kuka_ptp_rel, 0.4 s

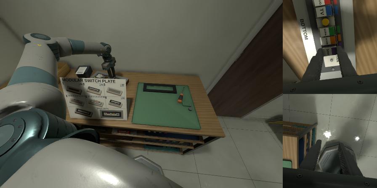R joints 107 89 -100 125 -86 95 -75, 405 -497 241, 0 0 -100, -94 -35 0, 44. L joints 97 61 -121 75 -80 67 107, 618 578 89, 0 0 -100, 99 12 0, 35. Torso joints 766. Base. Head 27 50. Camera 123 35 667, 57 29 -77, 45 -89 0

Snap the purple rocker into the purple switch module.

L: PTP_REL {A1 -1.57, A2 -0.43, A3 0.06, A4 -0.82, A5 0.08, A6 -1.35, A7 -0.34}
L: GRIP(0.3)
